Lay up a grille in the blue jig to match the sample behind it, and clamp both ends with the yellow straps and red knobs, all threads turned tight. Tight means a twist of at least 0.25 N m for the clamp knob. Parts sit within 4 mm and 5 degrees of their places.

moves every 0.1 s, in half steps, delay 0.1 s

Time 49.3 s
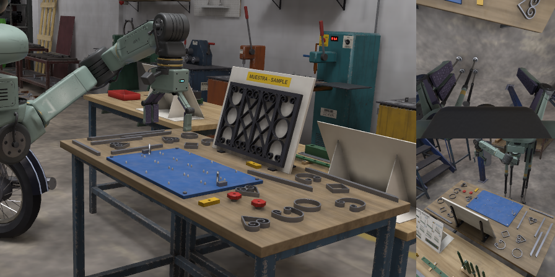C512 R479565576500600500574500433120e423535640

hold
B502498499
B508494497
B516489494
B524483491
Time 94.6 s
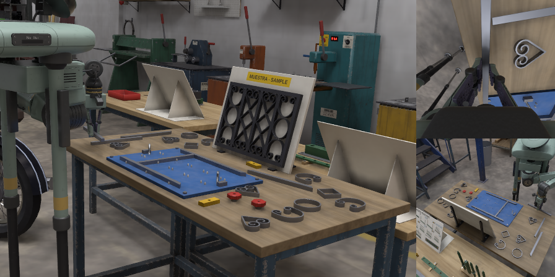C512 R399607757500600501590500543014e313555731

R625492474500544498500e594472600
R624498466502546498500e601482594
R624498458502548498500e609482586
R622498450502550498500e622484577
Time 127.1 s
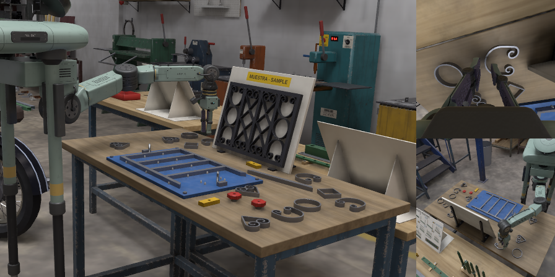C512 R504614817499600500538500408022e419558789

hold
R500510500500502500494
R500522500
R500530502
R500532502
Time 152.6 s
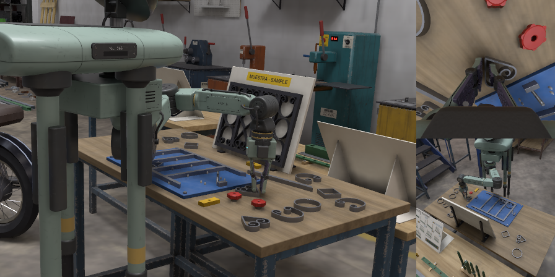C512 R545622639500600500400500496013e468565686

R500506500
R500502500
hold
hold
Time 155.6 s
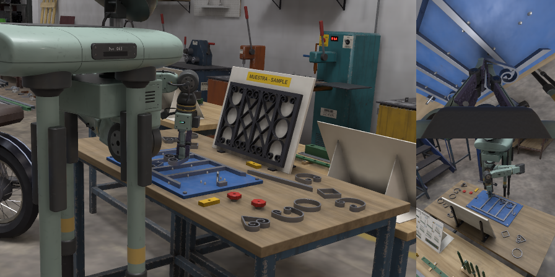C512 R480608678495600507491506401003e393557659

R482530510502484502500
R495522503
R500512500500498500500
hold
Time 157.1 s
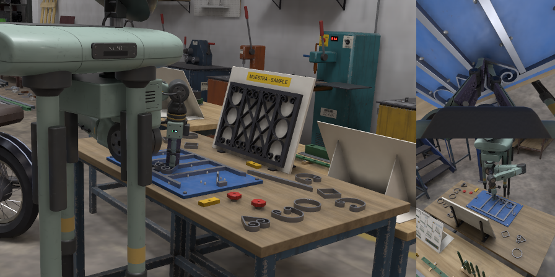C512 R476616681495600506502506400003e391560658

R502510500
R500510500497500497500
R498510500493500495500
R498508502490500494500
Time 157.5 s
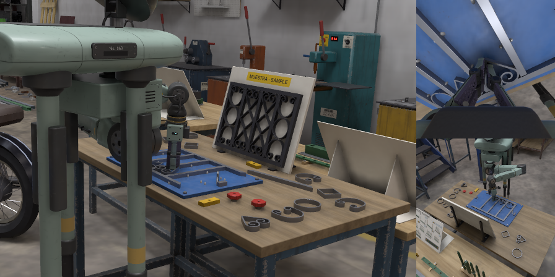C512 R476619681497600504502504400003e390563658

R498508502490500494500
R498508502493500495500
R498506500
hold
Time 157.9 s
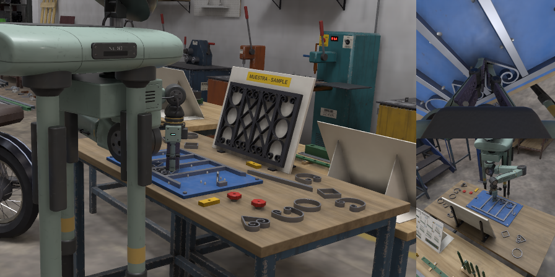C512 R476620681500600499502499400003e389566657

R500500500500500500500
R500500500
R500500500500500500510
R500500500500500500504
hold
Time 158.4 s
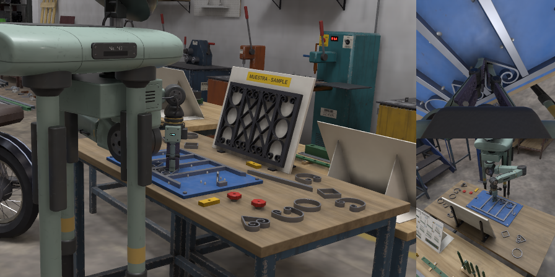C512 R476620681500600499502499400009e389566657

hold
hold
hold
R500484500
R502464500e503474497
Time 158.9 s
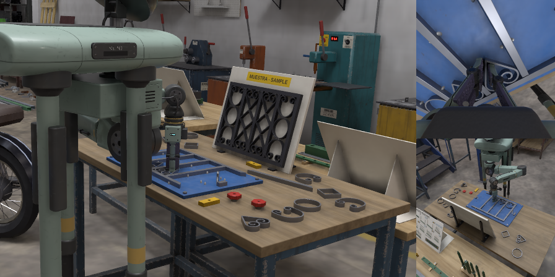C512 R476619681500600499502499400010e389566657

R513450501500506500500
R531448499500512500500
R564458500500516500500
R596472499500522500500e584472565
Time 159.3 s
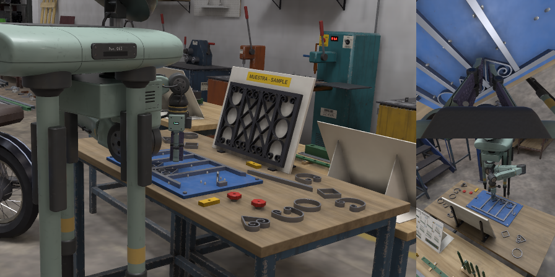C512 R483609681500600499494499400010e396559662

R616486499500526500500e602476572
R622496497500528500500e612486569
R624500497502530500500e616492562
R624500497502532498500e620494551
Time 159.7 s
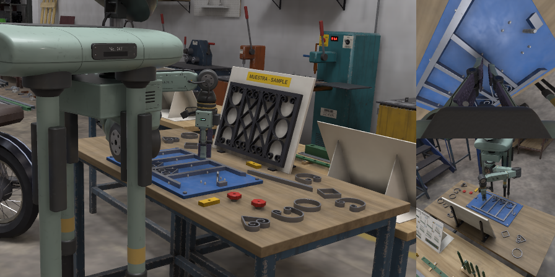C512 R509607681499600499473499404010e420555677

R624502497502532498500e620500541
R625502499502532498500e622502532
R621502500502530498500e619500521
R625502499502530498500e624506513
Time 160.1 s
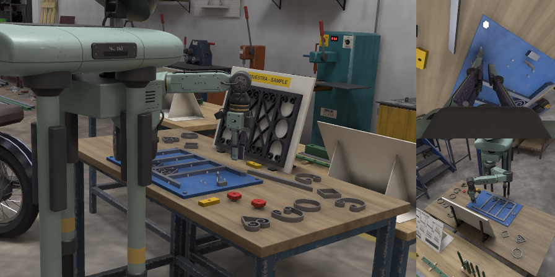C512 R536607680499600499452499413010e446555684

R624506497502530498500e622512506
R616512499502528498500e614512497
R590524500502520498500e585512493
R560532501502514498500e556518496
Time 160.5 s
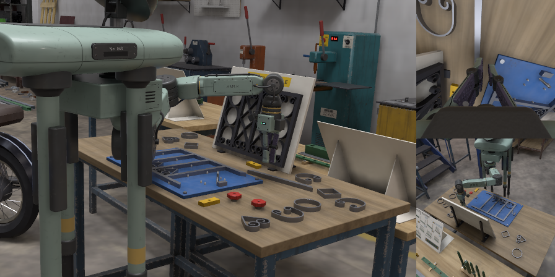C512 R560609679499600499435499424010e470557684

R531530501502510498500
R511524502
hold
hold
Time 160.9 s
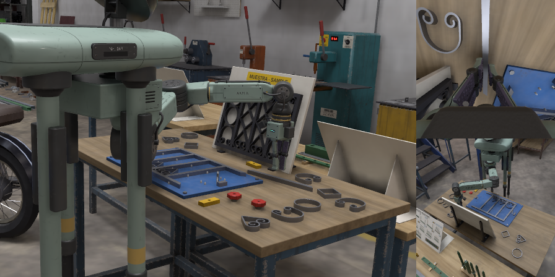C512 R564614679500600500432500427010e474560684

R500500500
hold
hold
R500510502500500500518
R500520502
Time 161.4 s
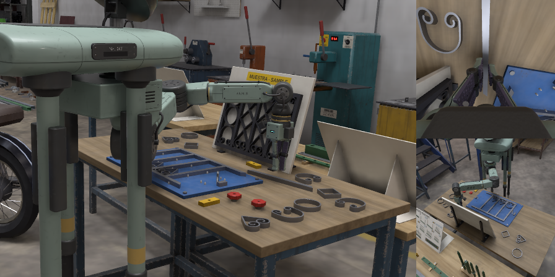C512 R564614679500600500432500427010e474561684

R500528500
R500532500
R498530500
R500524500
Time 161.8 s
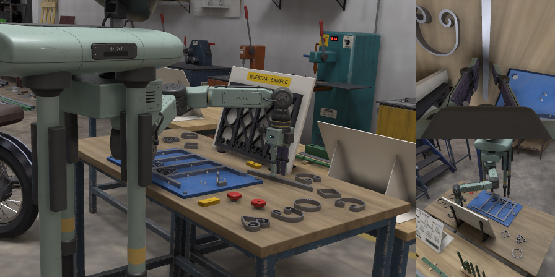C512 R564620679500600500432500427028e474564684

R500514500
R500508500
hold
hold
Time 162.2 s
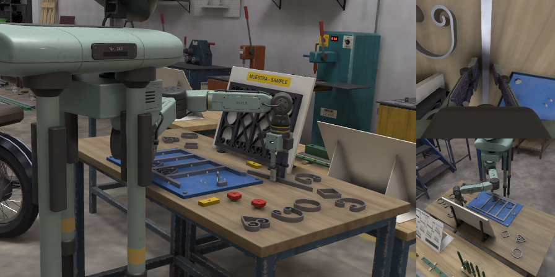C512 R564623679500600500432500427028e474566685

hold
R500500500500500500472
hold
hold
hold
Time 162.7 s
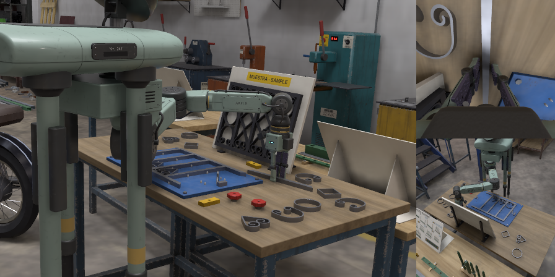C512 R564623679500600500432500427017e474566685

hold
hold
hold
hold
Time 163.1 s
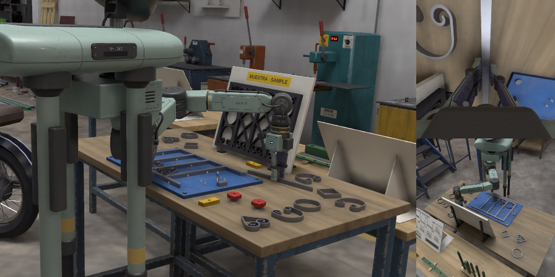C512 R564623679500600500432500427014e474566685

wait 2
R500482500e502484498
R498462500500498500500e501474496
R493434497500484500500e494460493
R484418493500466500500
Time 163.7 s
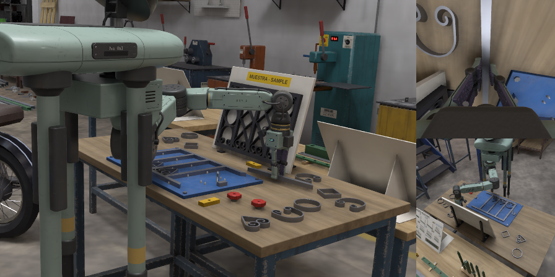C512 R564618679500600500434500425014e473561684

R464432485500460500500
R446460477500460500500
R420482471500450500500e420474501
R399494461498440500500e405476498
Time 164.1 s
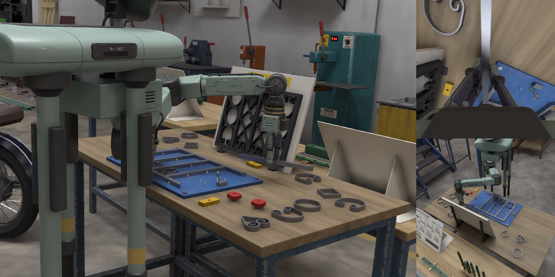C512 R555606676500600501460501408014e462553684

R390496457498434500500e396476492
R390498457498432500500e396472482
R390498459498432502500
R390500457497432503500e397504480
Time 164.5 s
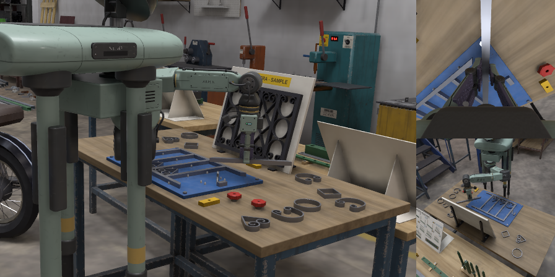C512 R531606667501600501509501400014e439548680

R399502461498440500500e405518480
R415510466498450500500e417512476
R439524475498460500500e439504477
R464536485498470500500e464506485
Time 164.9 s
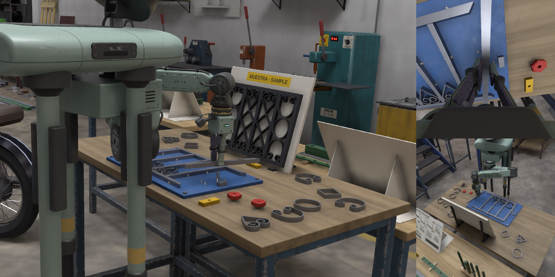C512 R511608659500600500550500413014e421550675

R483536496498482502500e487508497
R496528499500490500500e496506501
R500514498
R500502498
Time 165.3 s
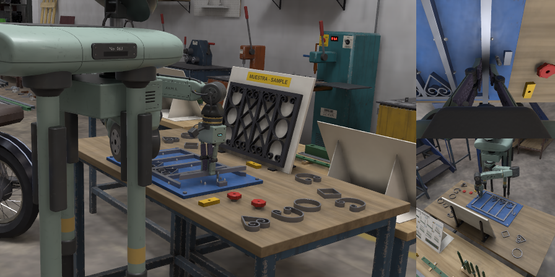C512 R507615658500600500560500420014e419551675

hold
hold
hold
R502498500
R503502497
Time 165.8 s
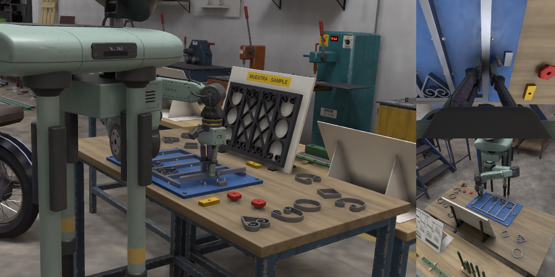C512 R507615657500600500560500420014e419552675

R505506495
R503506495
R500506500
R498506502
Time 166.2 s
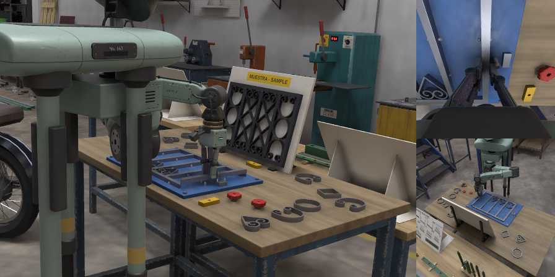C512 R508617657500600500560500420014e420552676

R498508502
R498508500
R500506498
R500506500
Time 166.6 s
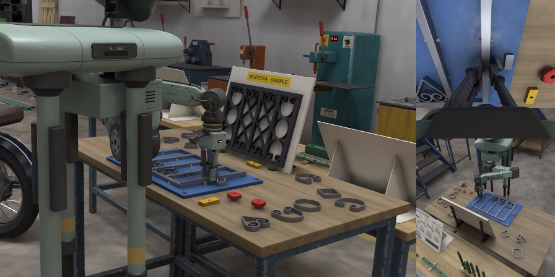C512 R508619657500600500560500420014e419553676

R500506500
hold
hold
hold
R500502500500500500510
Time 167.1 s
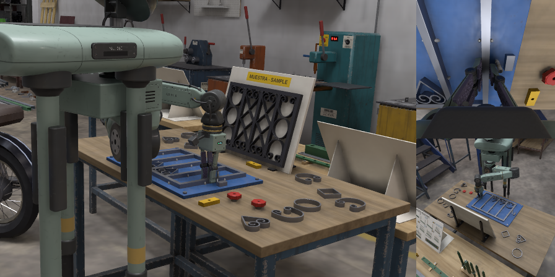C512 R508620657500600500560500420014e419554676

R500502500500500500505
hold
hold
hold
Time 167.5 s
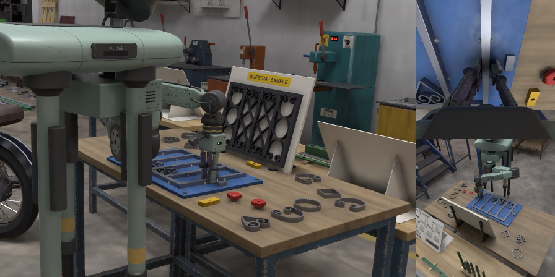C512 R508621657500600500560500420019e419554676

hold
R500482500
R502462500
R505442495500504500500e507474492
R511432487500510500500e515466493
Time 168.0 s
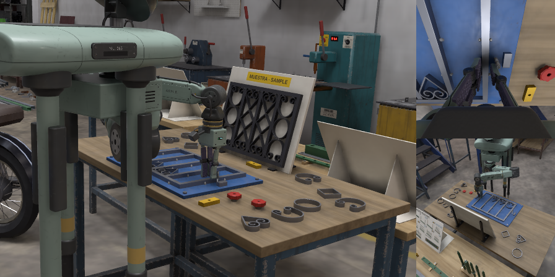C512 R508613657500600500559500419019e420551675

R531442464500516500500e542468505
R552460439498522502500e580490527
R565478416498530502500e611508539
R567492403500534500500
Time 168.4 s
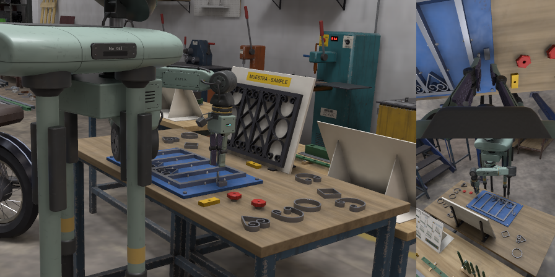C512 R518603644500600500545500411019e435548679

R562498394500536500500
R555500389500536500500e634510513
R548502383498538498500e638516502
R538502383498538498500
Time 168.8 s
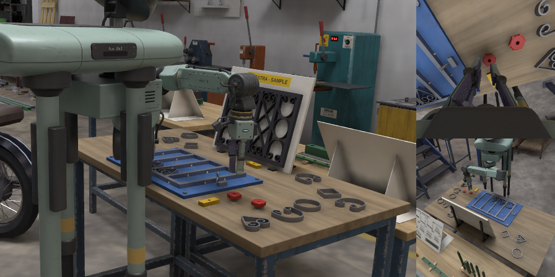C512 R530603620499600500519500402019e464548681

R527500381500538500500
R520500379500536500500e632510467
R512510380498532498500e626522460
R505522392498528498500e607510454
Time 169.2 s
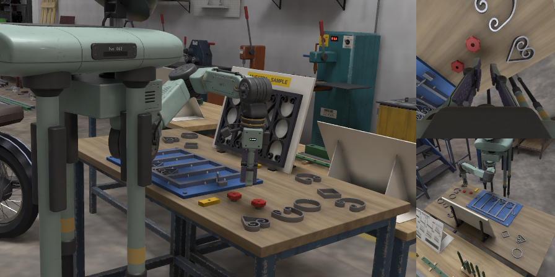C512 R535604594499600501492501400019e493548673

R500532426498522500500e568504464
R499542457498516500500
R498542484
R500532498
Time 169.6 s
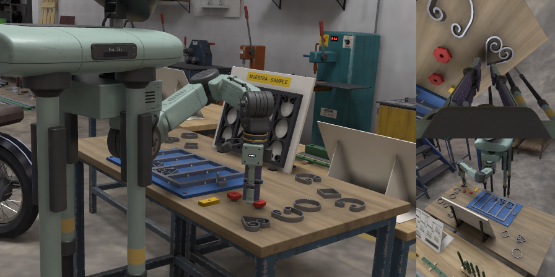C512 R534612583499600500480500402019e504550668

R500516502
R500506502
hold
hold
hold
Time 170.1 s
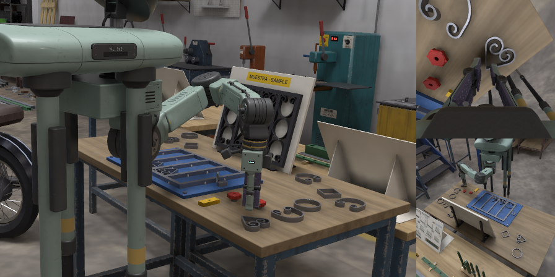C512 R534614583499600500480500402019e504551668

R498510500500500500493
R498520500
R498528500
R500530500
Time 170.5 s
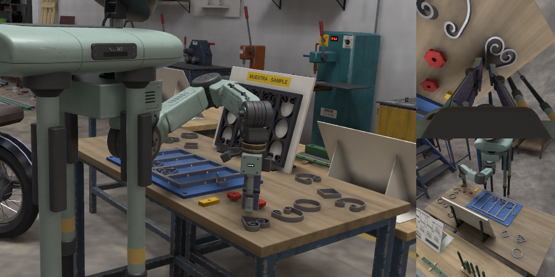C512 R534618583499600500480500402012e504553668

R500526500
R500522500
R500514500
R500508500
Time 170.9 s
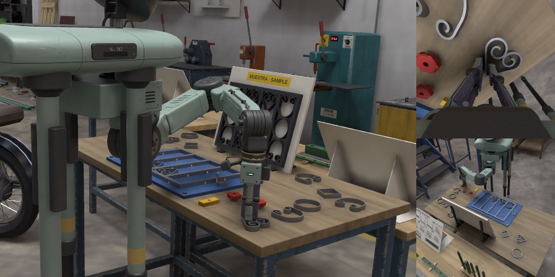C512 R534623583499600500480500402012e505555669

hold
hold
hold
R500500500500500498488
hold
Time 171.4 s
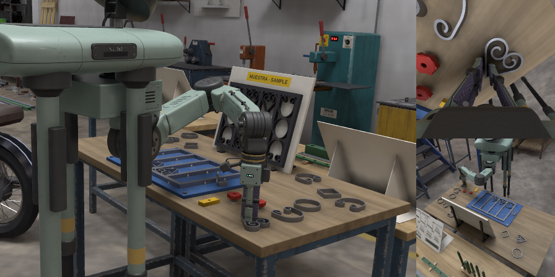C512 R534623583500600500480500402012e505555669

hold
hold
hold
hold
